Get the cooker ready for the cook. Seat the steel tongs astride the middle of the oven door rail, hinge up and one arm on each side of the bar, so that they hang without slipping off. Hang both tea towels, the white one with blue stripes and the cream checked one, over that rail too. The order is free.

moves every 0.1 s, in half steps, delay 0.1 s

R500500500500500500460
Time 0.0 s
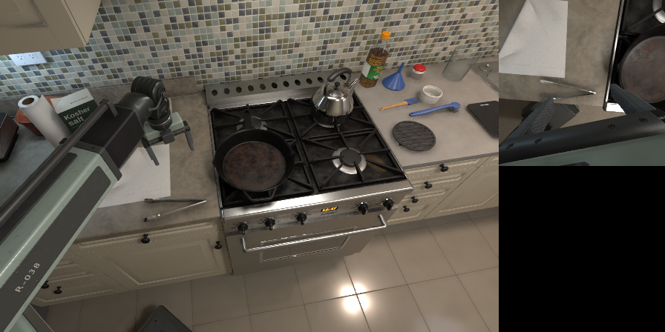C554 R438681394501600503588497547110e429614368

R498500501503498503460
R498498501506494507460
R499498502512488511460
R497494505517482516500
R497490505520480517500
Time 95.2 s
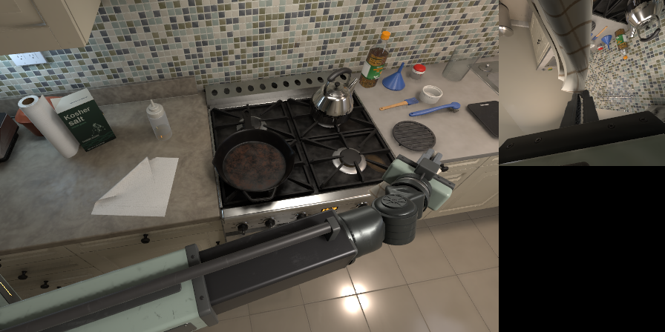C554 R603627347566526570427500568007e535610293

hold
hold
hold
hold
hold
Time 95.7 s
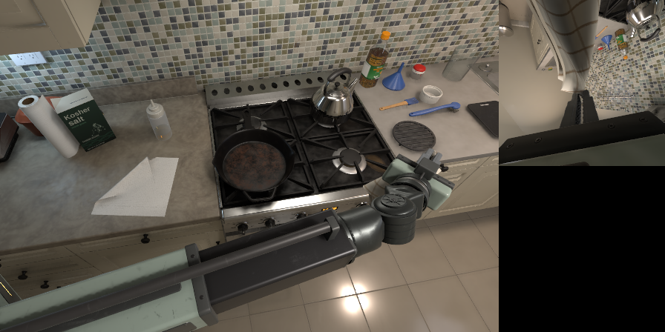C554 R603627347566526570427500569007e535610293

R500504500
R500514500e498514501
R500524500e498524501
R500532500e498534501
R500540500e498540501
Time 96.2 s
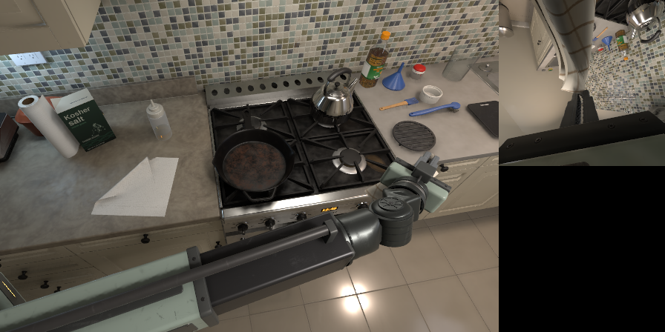C554 R603631347566526570427500569007e535612293

R500550500e499544502
R500556500e501546502
R499558498e501546502
R499554498e499544502
R500550500e498546501
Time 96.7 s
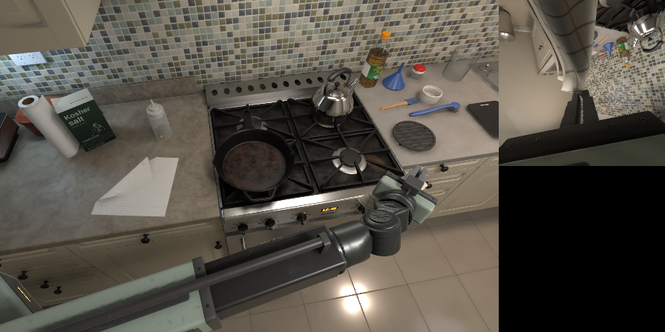C554 R603644347566527570427500569007e535624293

R500546500e498544501
R500550500e499546502
R500552500e498544501
R500550500e499544502
R500550500e498544501
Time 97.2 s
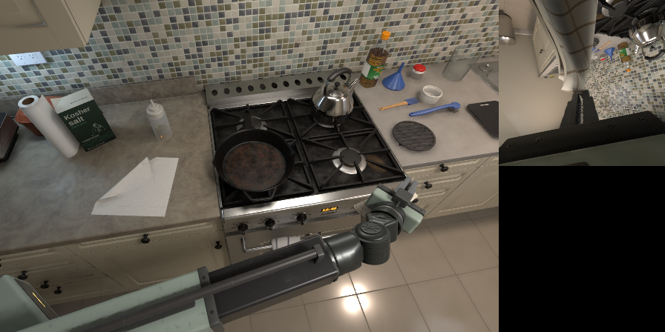C554 R603657347566528570427500569007e535637293

R499550498e498544501
R500550500e498546501
R500548500e498546501
R500548500e498546501
R499550498e498546501
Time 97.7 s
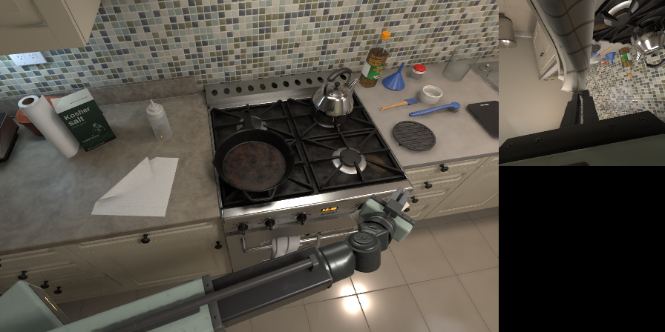C554 R603669347566527570427500569007e535649293

R500548500e498544501
R500548500e498544501
R500550500e499544502
R500552500e498546501
R500548500e498544501
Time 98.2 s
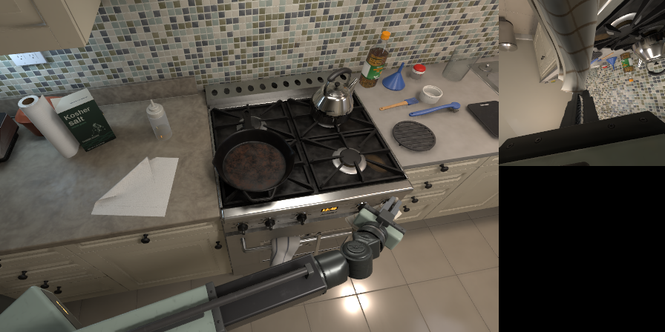C554 R603681347566527570427500569007e535662293

R498548501e498544501
R499544498e498544501
R500538500e498544499
R500528500e498534501
R500516500e498518501
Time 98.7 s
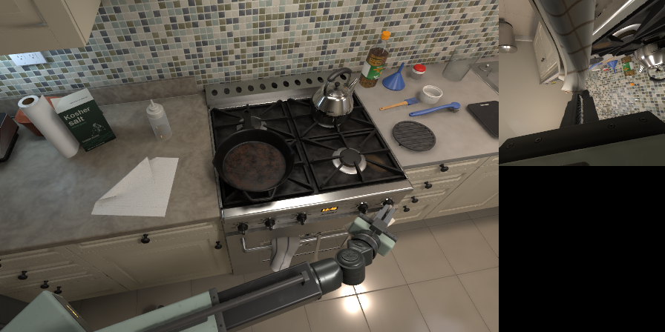C554 R603693347566526570427500569007e535674293

hold
hold
hold
hold
hold
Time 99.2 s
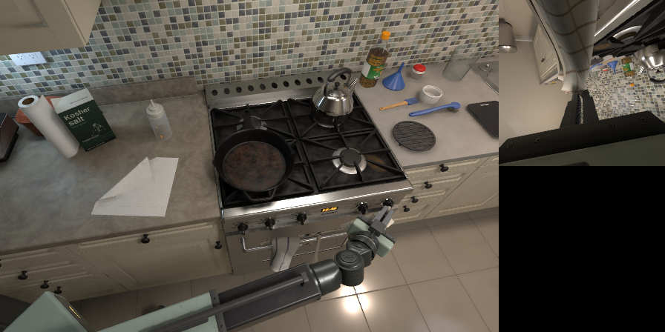C554 R603694347566526570427500569007e535677293

hold
hold
hold
hold
hold
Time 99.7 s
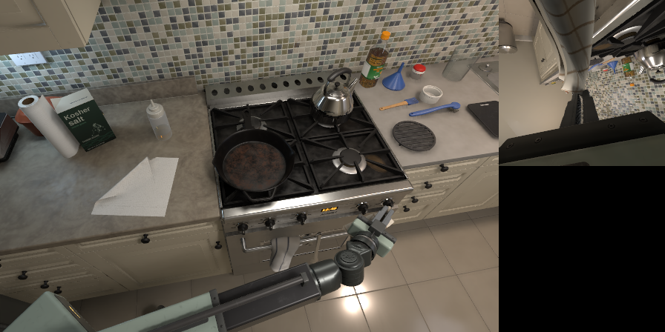C554 R603694347566526570427500569007e535677293

hold
hold
hold
hold
hold
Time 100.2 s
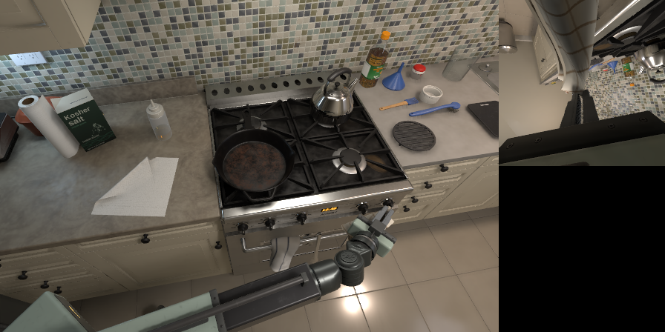C554 R603694347566526570427500569007e535677293

hold
hold
hold
hold
hold
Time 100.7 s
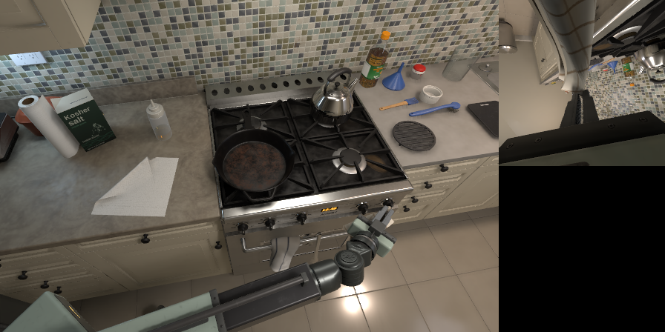C554 R603694347566526570427500569007e535677293

hold
hold
hold
hold
hold
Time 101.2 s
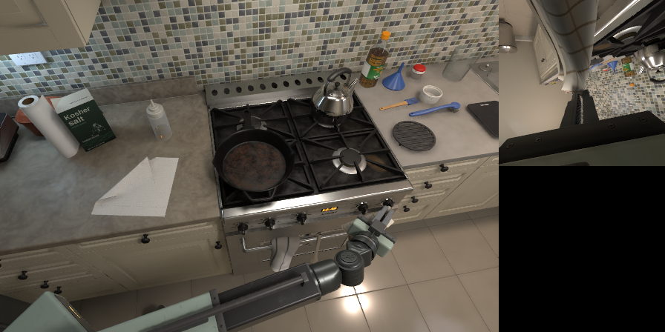C554 R603694347566526570427500569007e535677293

hold
hold
hold
hold
hold
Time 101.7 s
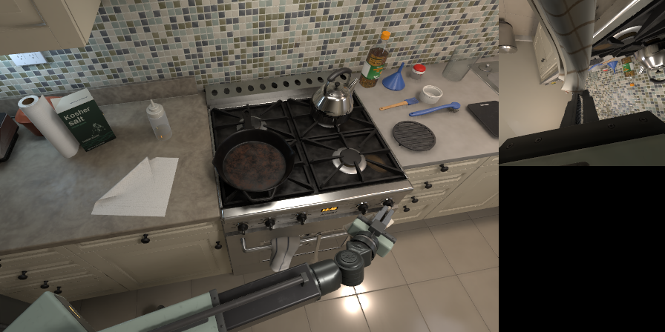C554 R603694347566526570427500569007e535677293

hold
R505510503497504503500
R514522506494510508500
R522528510493514511500
R528528510493518511500
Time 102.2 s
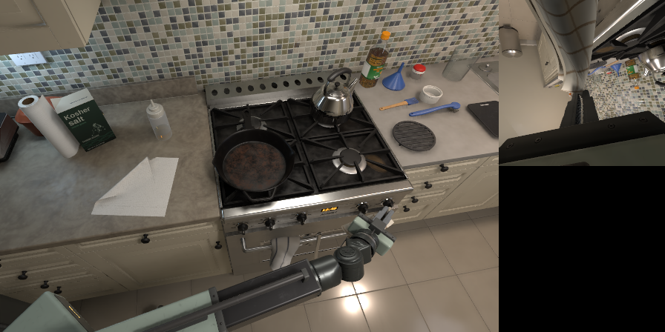C554 R605697348568530567430499572007e536677295

R528526510492520509500
R529520512493520506500
R529512512495520504500
R529506514498520501500
R527500519500518500500
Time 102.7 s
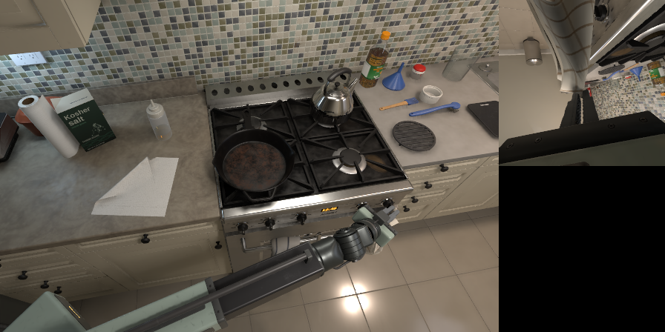C554 R613702352576538552444499583007e539677306

R525498522499518498500
R521494529501516496500
R517492535501514496500
R513492544501512496500
R507494552501510498500
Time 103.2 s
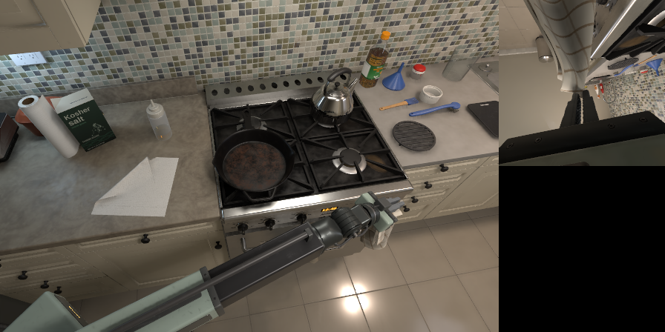C554 R619701359584536541456501590007e540677320

R489498562
R471498565
R452494562501494498500
R439490554503486495500
R435488547503482495500
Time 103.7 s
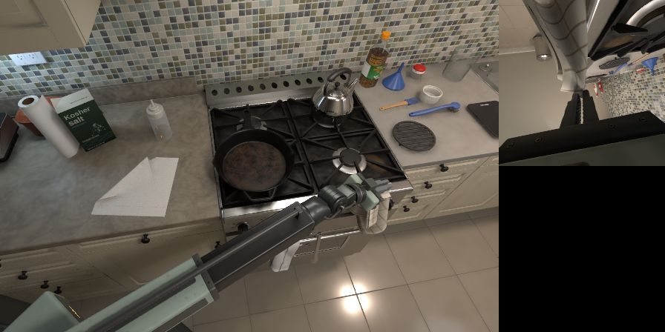C554 R612700376584534541456500590007e536677335

R436490546503480497500
R446498549501478498500
R458504548498478501500
R466506554497478503500
R471506557497476503500
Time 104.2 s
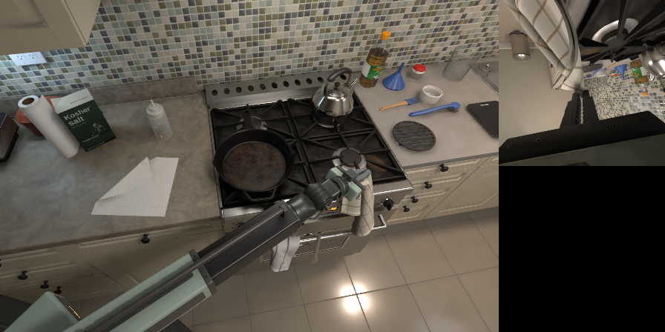C554 R598699388576533556440501580007e526677337

R475504555499476502500
R477502551502478501500
R481498541502482499500
R486498529502486499500
R492498515
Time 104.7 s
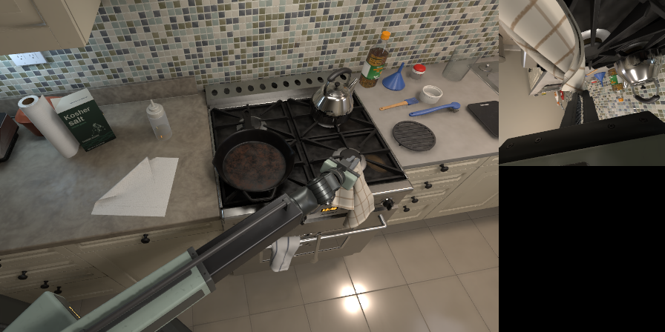C554 R592700401564535569427501568007e529676341

R497498505
hold
hold
hold
hold
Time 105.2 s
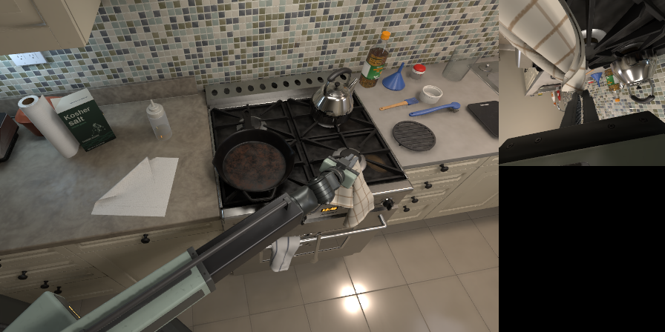C554 R592699402563534570426500567007e529676342

hold
hold
hold
hold
hold
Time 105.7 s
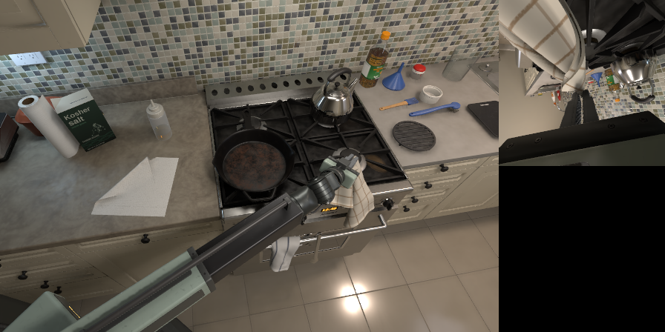C554 R592699402563534570426500567007e529676342

hold
hold
hold
hold
hold
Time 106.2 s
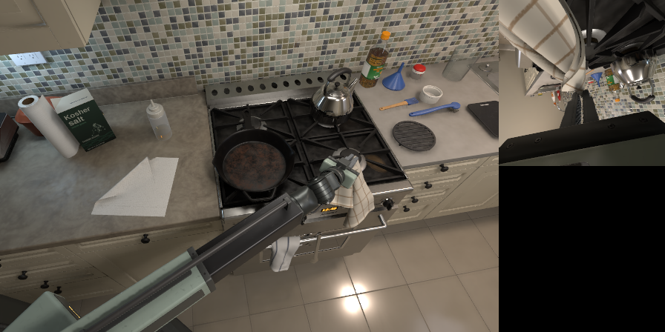C554 R592699402563534570426500567007e529676342

hold
hold
hold
hold
hold
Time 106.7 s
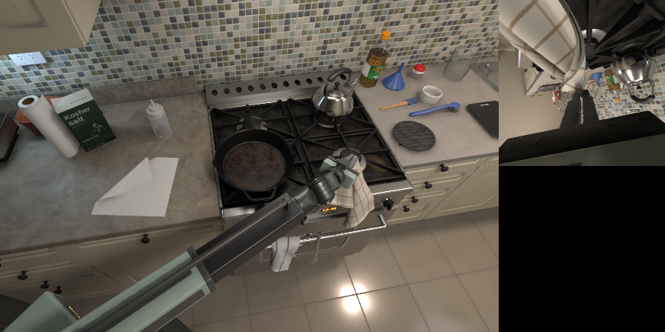C554 R592699402563534570426500567007e529676342

R512496497498496494500
R525490493499494490500
R540482488500492485500
R549478483499490482500
R560478478498490480500
R564480477496488480500
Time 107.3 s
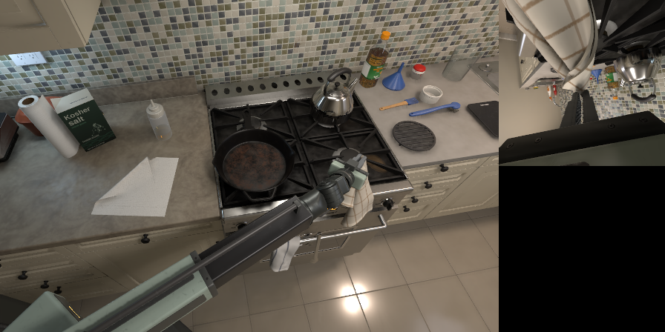C554 R599696400562530573422508563007e537676338

R565490479494486487500
R563502481494482493500
R552516487492478502500
R539526499492478509500
R508524527493488511500
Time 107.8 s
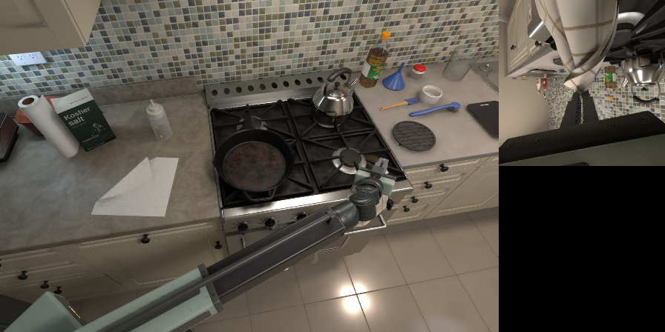C554 R616696395553528580415518550006e558677331

R481520556493502511500
R462510568498510507500
R455500568501514504500
R449496561505514503500
R448494555505514503500
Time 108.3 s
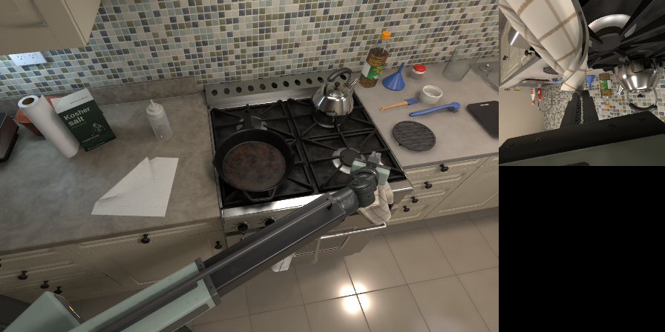C554 R612700408551535578414513550006e555676343

R450502534504512505500
R455512511500508508500
R472518492497504509500
R489520483497500509500
R497514484
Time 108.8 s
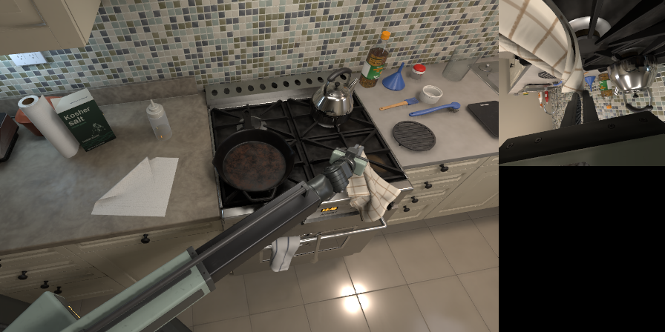C554 R600701415556537574419508558006e541676352

R500506494499500502500
hold
hold
hold
hold
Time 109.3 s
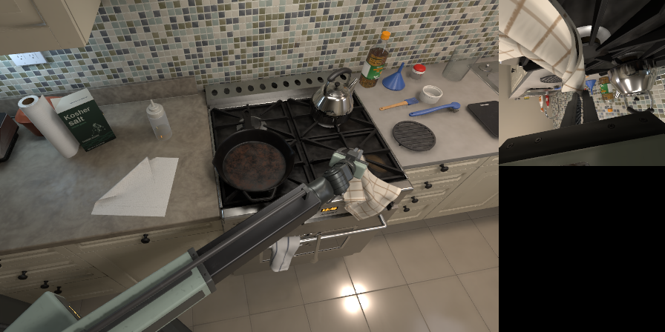C554 R600703413555539574418507557006e542677350

hold
hold
hold
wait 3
R498500499
R496512493495500506500
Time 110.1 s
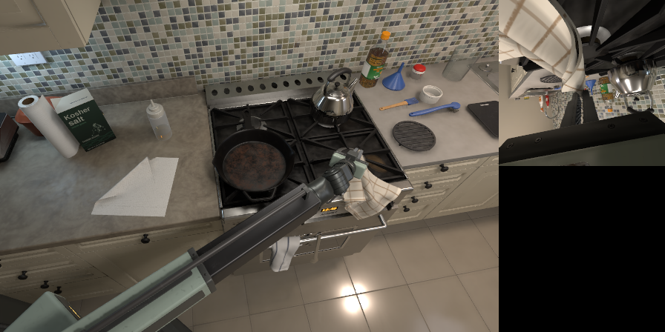C554 R600703413555539574418507557006e542677350

R492526486491500511500
R491540476486500517500
R488550468483500522500
R491554463482504524500
R495554462480508523500
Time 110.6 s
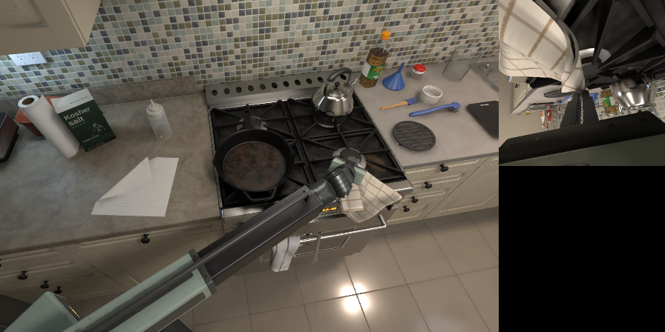C554 R597713407549553569418502557006e543677348

R499550461481512520500
R503546460483516520500
R506542458482518518500
R511538459484520515500
R516534456483520513500
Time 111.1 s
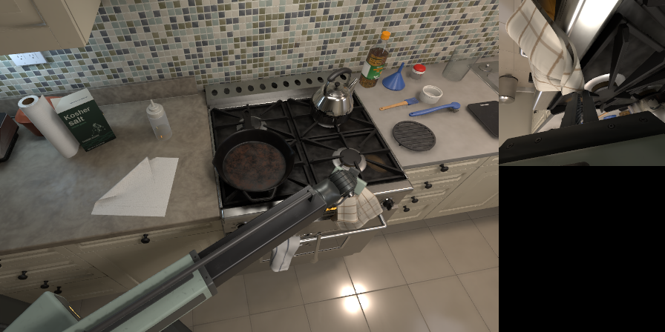C554 R598725397546571553426498567006e545677348

R519532451483522513500
R524528439485520513500
R529524429487516512500
R535520423488510510500
R539516426492502509500
